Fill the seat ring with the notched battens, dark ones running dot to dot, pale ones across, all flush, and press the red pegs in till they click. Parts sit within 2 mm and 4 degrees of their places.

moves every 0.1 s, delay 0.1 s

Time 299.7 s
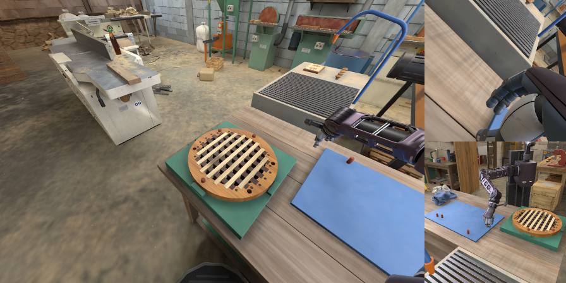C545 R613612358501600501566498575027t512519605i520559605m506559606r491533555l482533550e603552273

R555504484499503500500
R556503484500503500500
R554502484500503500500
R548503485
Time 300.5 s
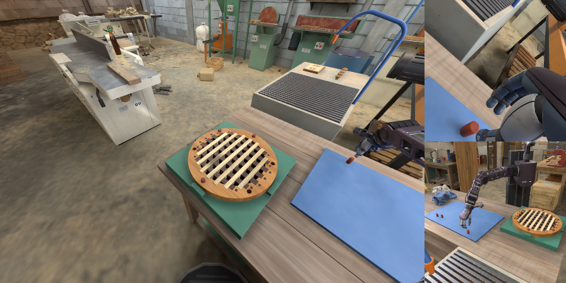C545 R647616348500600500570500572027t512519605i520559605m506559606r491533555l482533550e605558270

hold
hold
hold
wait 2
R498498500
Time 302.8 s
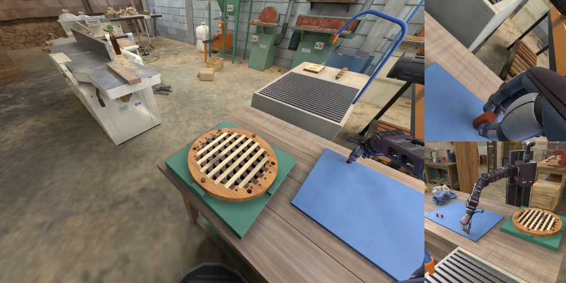C545 R646625348500600499571500571010t512527605i520551606m506548606r491533555l482533550e603560273

R499496499t501514495i499494497m499494497r500500497l501500498
R499493499t501512496i499493498l501500498
R499489499i499492498m500495498r500500498l501500498
R499487499r500500498
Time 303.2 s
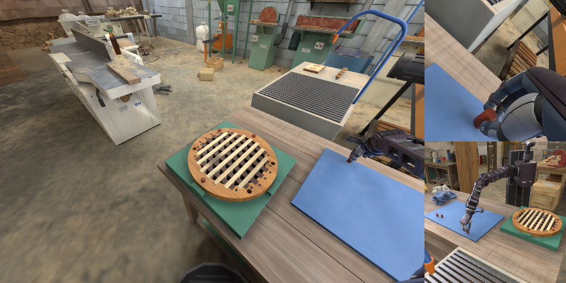C545 R646624348500600499571500571007t513530604i521552606m504546605r491533553l482533548e604560272

R498484499i498490497m501497499r500500498l500500498
R498483499
R498484500r500500498l500500498
R499488499
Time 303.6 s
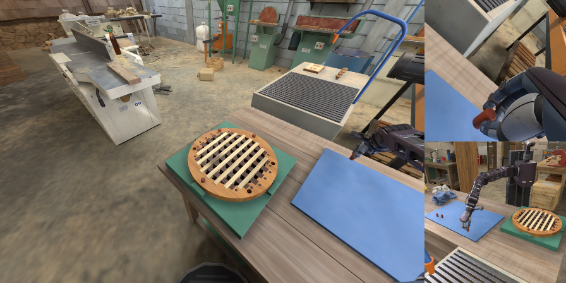C545 R646618348500600499571500570007t513530604i521552606m505546605r492533550l482533545e605557271

R499493499
Rr500501498l500501499
hold
hold
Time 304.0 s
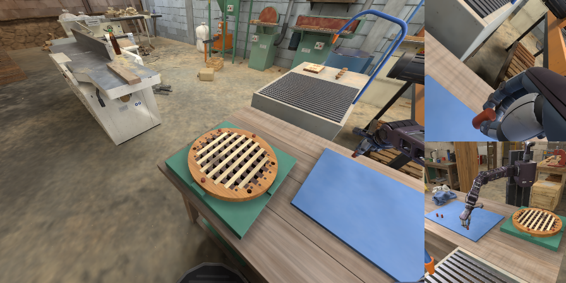C545 R646616348500600499571500571007t513530604i521552606m506546605r492534548l482534544e605556270

R491496500500499500500
R482493500501497500500
R470492500501496499500
R460493501501495499500r500501499l500501499
R449493502501493500500e505492489
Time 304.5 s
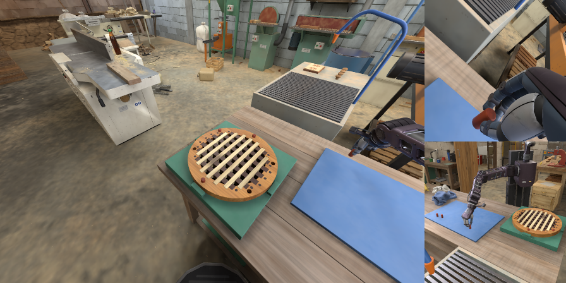C545 R639614349501600500568499573007t513530604i521552606m506546605r492534548l482534544e607554266

R443493502501492500500e503491493
R438493502501491500500
R437493502501491500500m500498499r500501500
R438493503501492500500
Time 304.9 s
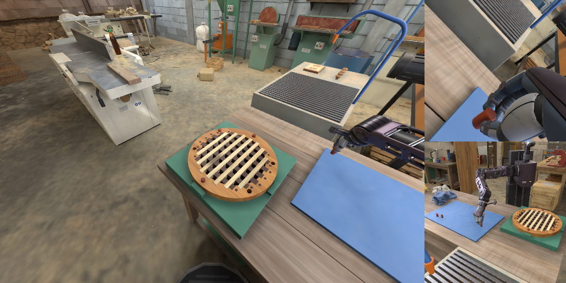C545 R617611350501600502560498580007t513530604i521552606m506546605r492535547l481535543e608551264

R439494503501492500500
R439494503501492500500
R439493502501491500500e492495515
R438493502501491500500i497490496e489492519
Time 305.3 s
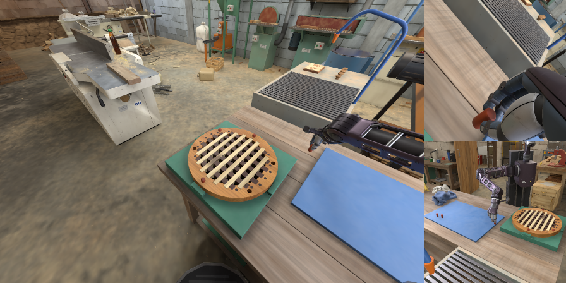C545 R593609351502600504551496586007t513530604i521552606m506546605r492536547l481535543e606550269

R438493502501491500500
R439495503501491500500
R439496502501492500500
R439497502501492500500e479496527
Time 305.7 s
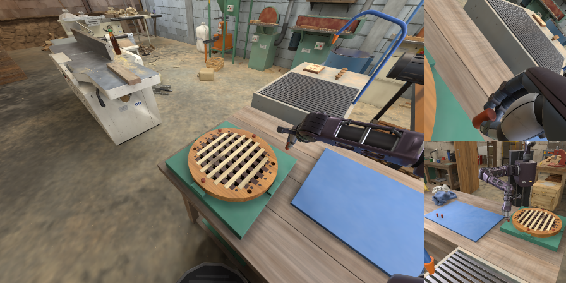C545 R569607352501600505540494591007t513530604i520552605m506546605r492536547l481535543e600548278

R438498502501491500500e475495529
R438499503501491500500e471496530
R439500502501492501500e469497529
R438500502501492501500
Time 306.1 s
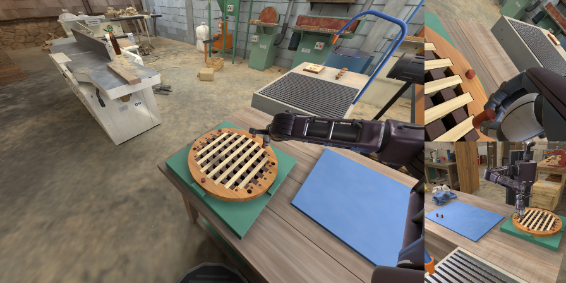C545 R546606354501600507529493595007t513530604i520552605m506546605r492536547l481535543e589546289

R439499502501491501500
R438499502501491500500
R438499503502491500500e460499524
R438500502502492500500e455490522
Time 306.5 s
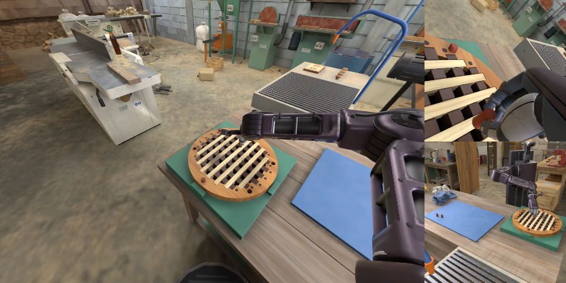C545 R522606355500600508518492598007t513530604i520552605m506546605r492536547l481535543e575547300

R439500502502492501500e453489519
R440501502501492501500
R442503502501492500500
R448504502501492500500
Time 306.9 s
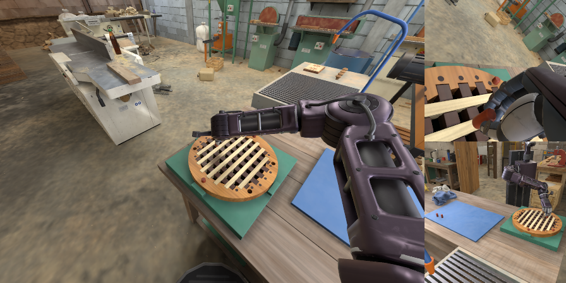C545 R498607356498600510508491599007t513530604i520552605m506546605r492536547l481535543e557545307

R455504501502493500500
R467506500501495501500e475504504
R477507500501497501500m500499500e480505503
R488505500
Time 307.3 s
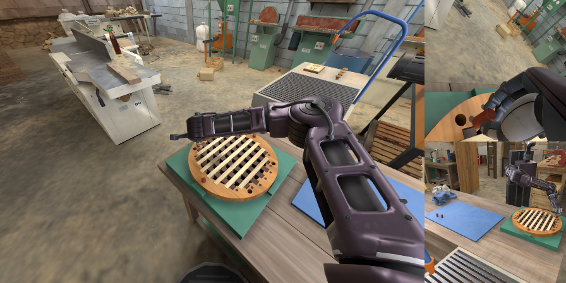C545 R482609357497599511499489599007t513530604i520552605m505546605r492536547l481535543e545548309

hold
hold
hold
hold
hold
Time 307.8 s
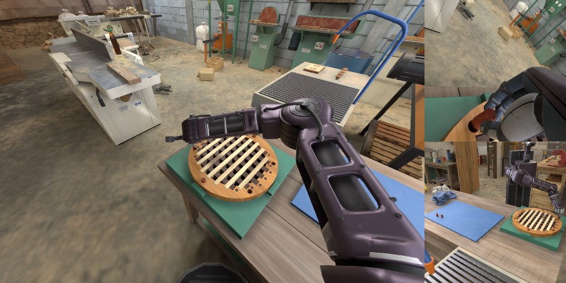C545 R480610357497599511499489599007t513530604i520552605m505546605r492536547l481535543e544549309

R501499499
hold
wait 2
R498502499500500497500
R497504499500500496500
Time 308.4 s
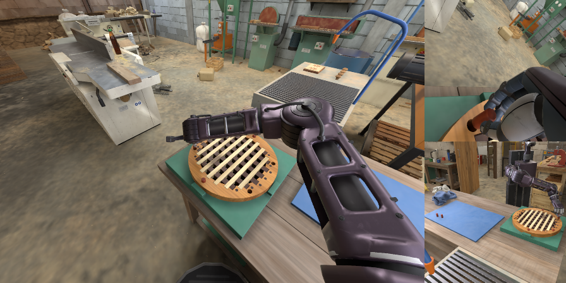C545 R481610357497599511499489599007t513530604i520552605m505546605r492536547l481535543e544548309

R497505499499500496500
hold
R499502499
R500503499
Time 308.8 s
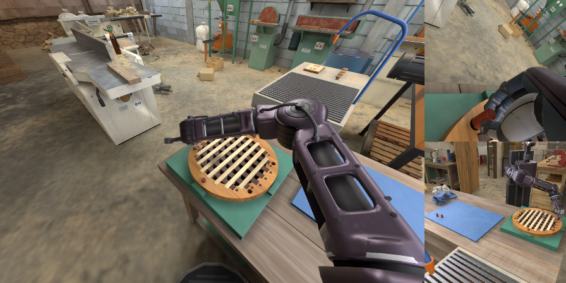C545 R480612357501599510498490599007t513530604i520552605m505546605r492536547l481535543e542549309

R500506499
R500506499
R499504499
hold
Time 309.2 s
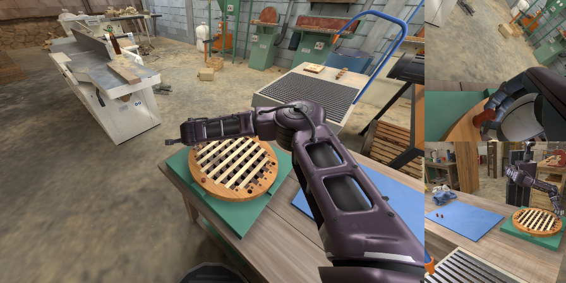C545 R481614357501599510498490599007t512530604i520552605m505546605r492536547l481535543e542550309

hold
hold
hold
R500502499t502512496i498488496m500498499
R500504499t503520492i498485494m499494497
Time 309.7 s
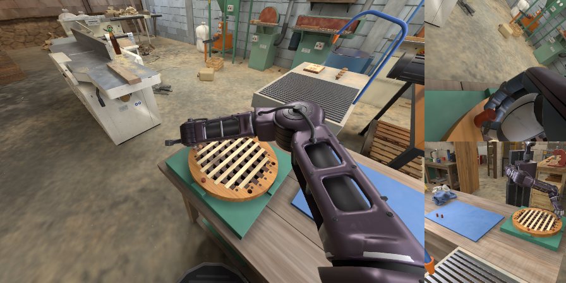C545 R480614357501599510498490599007t512530604i520552605m505546605r492536547l481535543e542551309

R500506499t503521492i498484494
R499507499t503521491i497483493
R499506500
hold
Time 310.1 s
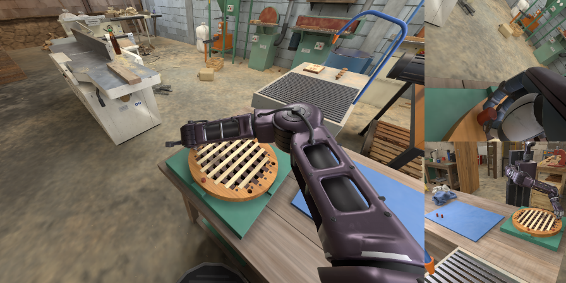C545 R480616357501599510498490599003t510533603i521552605m504543604r492536547l481535543e542552309

Rt506518492i496481492
R500501499
Ri497483493m501498499
Rt503510497i499491497m500499500
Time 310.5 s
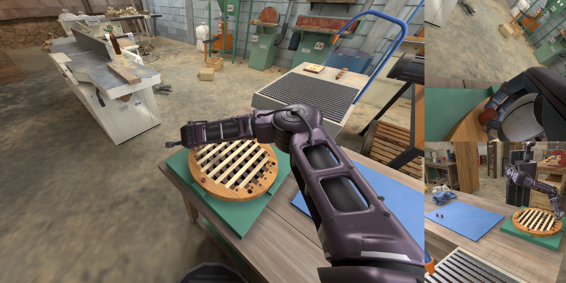C545 R480616357501599510498490599003t511532603i519552606m504543604r492536547l481535543e542552309

Rt499500500i501499500m500501500
Rt499498500i500501500m500503500
Rt499496500i500503500m500505500
Rt500493500i499506499m500512501r500500501l500500501
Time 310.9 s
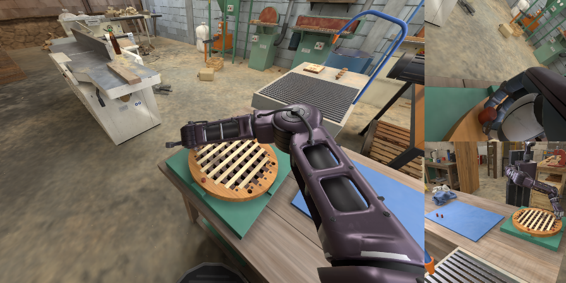C545 R480616357501599510498490599008t510530604i520555606m504545603r492536547l481535543e542552309

Rt502491500i500505499m500513501r500497503l501498503
Rt503491501i500501500m500508502r500499505l501497504
Rt503492501i500498500m501503501r500499503l500499503
R499495499i500497500r500500502l500500502
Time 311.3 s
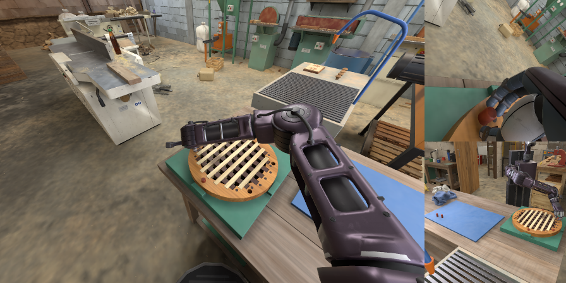C545 R480616357501599510498490599022t512523604i520558605m505557605r492534551l482533546e542552309

R499487499t502495501r500500502
R499482501t501499501l500500501
R499484503t499503500r500500502l500500501
R499490506r500500502l500500501
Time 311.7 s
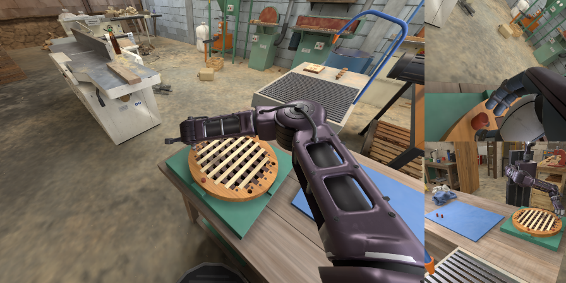C545 R480611358501599510498490599025t513519605i520556605m505557605r492534553l482533548e542549309

R499495508t499503500l500500501e496496500
R498498509r500500502l500500501
R498501507r500500501l501499502
R499503505
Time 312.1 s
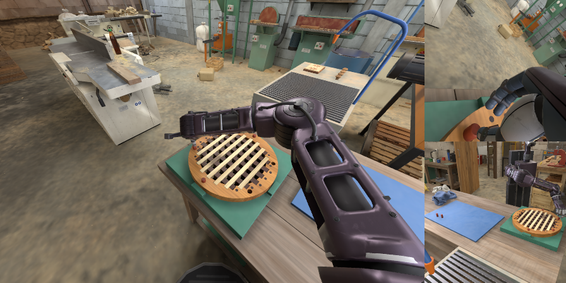C545 R480610361501599510498490599022t513522605i520556605m505557605r492534555l482533549e541549309

R499504502
R499505500
R499507498
R500508498
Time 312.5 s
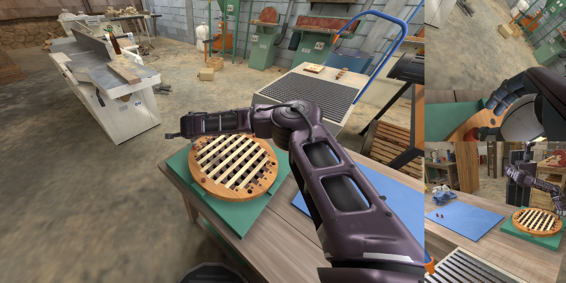C545 R480611362501599510498490599021t512523605i520556605m505557605r492534556l482532550e540550310

R500511499
R500513500500500500500
R500515500t500498500
R500516501
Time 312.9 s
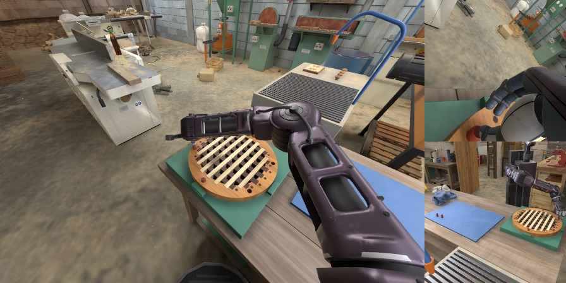C545 R480613362500599510498490599019t512525604i520556605m505557605r492534556l482532550e540552310

Rt501496501
R499509501
R499503501t502494502
R499500501
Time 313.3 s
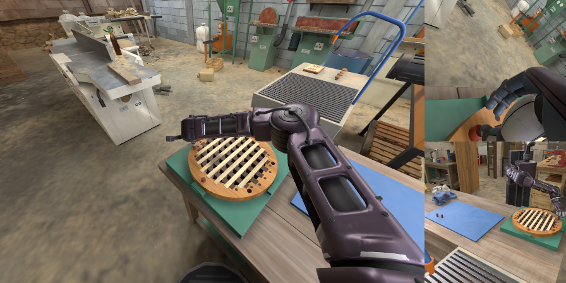C545 R480614362501599510498490599019t511525603i520556605m505557605r492534556l482532550e540552310

Rt502494502
R499500499t502495502
hold
hold
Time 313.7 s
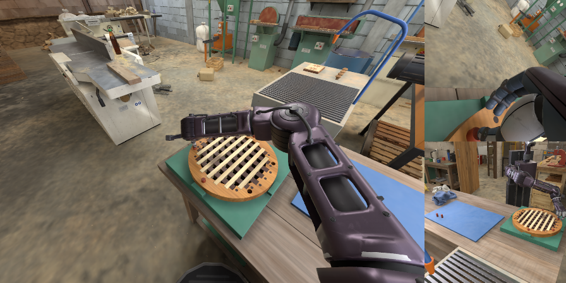C545 R480613362501599510498490599022t512522605i520556605m505557605r492534556l482532550e541551310

Rt502496501
hold
R500499499
R500496499t502496500
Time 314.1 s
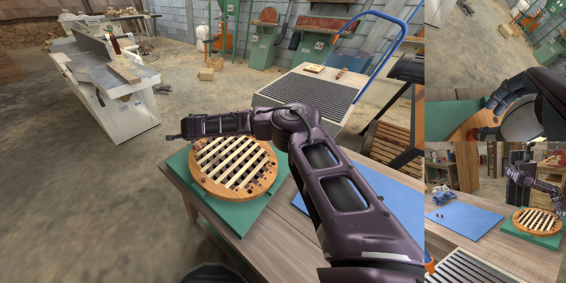C545 R480613362501599510498490599023t513521605i520556605m505557605r492534556l482532550e541551309

Rt501497500
Rt499502499
R500499496
R500499492t499503499e501496500
